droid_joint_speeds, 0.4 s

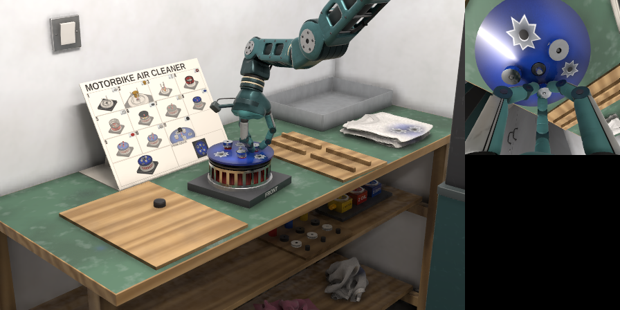R joints 18 40 41 26 -96 60, 548 -122 919, 3 -17 -98, 21 -96 17, 18, tips 0 -15 151, 16 9 152, -16 9 152. Torso joints 841. Base. Camera -536 1197 1541, 62 -70 -36, -75 -66 0

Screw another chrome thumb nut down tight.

[0.00, -0.27, 0.52, 0.02, 0.84, 2.01, 0.98, 0.000, 0.000, 0.000, -0.003, 0.002, -0.004, 0.002, 0.000, 0.000, 0.000, 0.000, 0.000, 0.000]
